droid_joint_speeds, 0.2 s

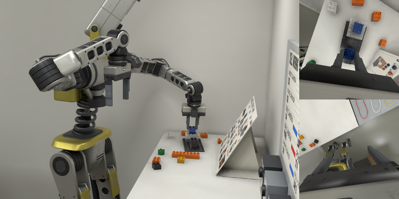R joints 113 68 -78 134 -60 107 -109, 270 -240 370, 0 0 -100, 0 -100 0, 110. L joints 31 79 -49 112 -113 90 -33, 325 432 106, -11 22 -97, 90 43 -1, 31. Torso joints 476. Base. Camera 958 -1530 687, -39 89 -21, 91 41 1

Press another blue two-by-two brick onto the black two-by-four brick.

[0.01, -0.01, 0.01, 0.00, 0.01, 0.01, 0.01, 0.00, 0.17, -0.38, -0.22, -0.18, -0.26, 0.07, 0.05, 0.82, -0.003, 0.000, 0.000, 0.00]
